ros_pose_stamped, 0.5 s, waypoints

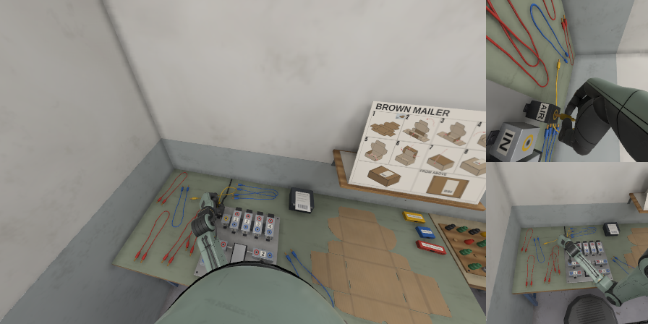R 566 184 97, 58 -47 -66, 61 79 -3, 0, tips 21 41 128, 25 66 131, 8 54 77, -13 51 69. Base. Head 7 46. Camera 110 9 893, 69 8 -72, 11 -99 0
pose: {position: {x: 0.5656, y: 0.1835, z: 0.0967}, orientation: {x: 0.287, y: 0.866, z: -0.147, w: 0.383}}
gripper: {position: 0.0002}
thumb: {thumb_x: 0.0213, thumb_y: 0.0409, thumb_z: 0.1284}
index: {index_x: 0.0250, index_y: 0.0663, index_z: 0.1309}
middle: {middle_x: 0.0079, middle_y: 0.0539, middle_z: 0.0775}
ring: {ring_x: -0.0134, ring_y: 0.0514, ring_z: 0.0691}
base: {forward: 0.0000, left: 0.0000, turn_left: 0.000}
head: {pan: 0.115, tilt: 0.801}

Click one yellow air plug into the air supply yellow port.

pose: {position: {x: 0.5628, y: 0.1857, z: 0.0931}, orientation: {x: 0.286, y: 0.866, z: -0.148, w: 0.382}}
gripper: {position: 0.0003}
thumb: {thumb_x: 0.0233, thumb_y: 0.0484, thumb_z: 0.1254}
index: {index_x: 0.0260, index_y: 0.0589, index_z: 0.1270}
middle: {middle_x: 0.0079, middle_y: 0.0542, middle_z: 0.0758}
ring: {ring_x: -0.0134, ring_y: 0.0514, ring_z: 0.0674}
